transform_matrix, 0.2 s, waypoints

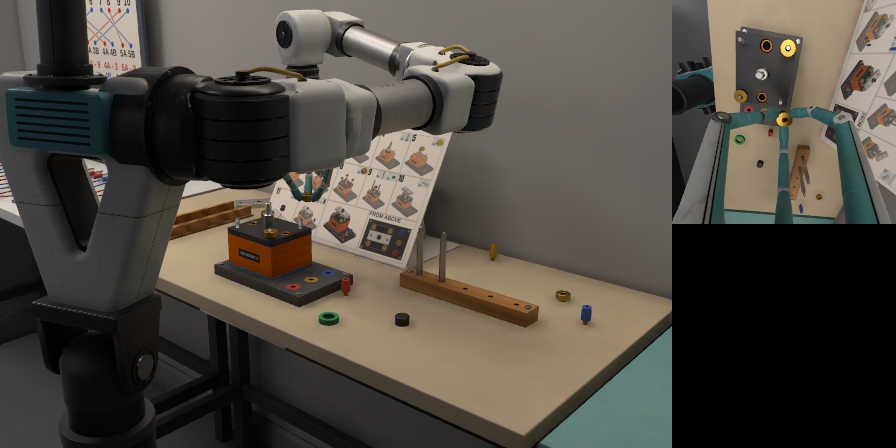R 537 -51 162, 1 -1 -100, 74 -67 1, 18, tips 0 -14 198, 13 8 198, -14 8 199. Base. Camera -668 -609 532, 88 36 -31, 38 -92 -1
matrix: 0.671 0.742 0.005 0.537 0.742 -0.671 -0.012 -0.051 -0.005 0.012 -1.000 0.162; gripper: 0.018; thumb: 0.000 -0.014 0.198; index: 0.013 0.008 0.198; middle: -0.014 0.008 0.199
base: 0.000 0.000 0.000

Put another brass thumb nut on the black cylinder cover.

matrix: 0.340 0.940 0.009 0.513 0.940 -0.340 -0.008 0.020 -0.005 0.011 -1.000 0.174; gripper: 0.003; thumb: 0.000 0.003 0.193; index: -0.010 -0.004 0.188; middle: 0.011 -0.007 0.187
